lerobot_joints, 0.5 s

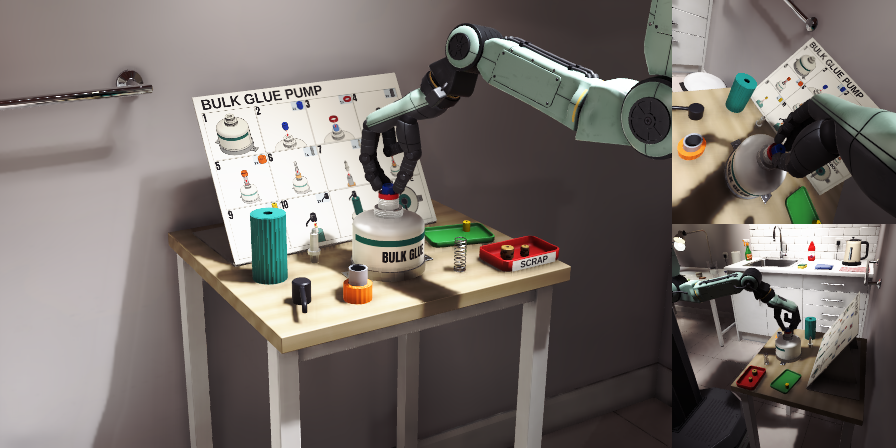R joints -6 -3 106 13 -65 -20, 550 111 152, 5 2 -100, 91 42 5, 14, tips 20 38 148, 30 72 150, 8 70 150, -14 51 68. Torso joints 768. Camera -647 963 607, 80 -50 -34, -53 -85 -1
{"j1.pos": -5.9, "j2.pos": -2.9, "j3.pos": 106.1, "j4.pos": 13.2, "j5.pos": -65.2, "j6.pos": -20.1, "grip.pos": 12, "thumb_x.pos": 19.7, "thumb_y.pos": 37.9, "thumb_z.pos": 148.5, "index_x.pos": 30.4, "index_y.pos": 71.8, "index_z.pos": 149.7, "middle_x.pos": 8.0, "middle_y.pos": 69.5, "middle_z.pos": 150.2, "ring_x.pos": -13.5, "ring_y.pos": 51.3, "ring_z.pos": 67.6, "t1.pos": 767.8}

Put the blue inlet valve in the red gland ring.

{"j1.pos": -6.1, "j2.pos": -3.0, "j3.pos": 106.2, "j4.pos": 12.8, "j5.pos": -65.0, "j6.pos": -19.3, "grip.pos": 14, "thumb_x.pos": 19.7, "thumb_y.pos": 36.9, "thumb_z.pos": 148.6, "index_x.pos": 30.8, "index_y.pos": 73.1, "index_z.pos": 150.2, "middle_x.pos": 8.1, "middle_y.pos": 70.6, "middle_z.pos": 150.3, "ring_x.pos": -13.5, "ring_y.pos": 50.8, "ring_z.pos": 67.8, "t1.pos": 767.8}
